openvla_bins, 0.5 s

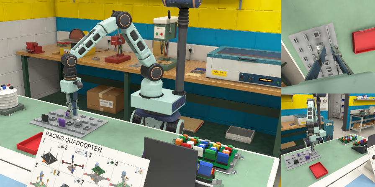R -358 98 1663, 0 95 32, -48 28 -83, 22. Base. Camera 744, 2 -95 -32

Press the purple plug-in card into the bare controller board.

78 136 150 128 128 128 40 128 128 128
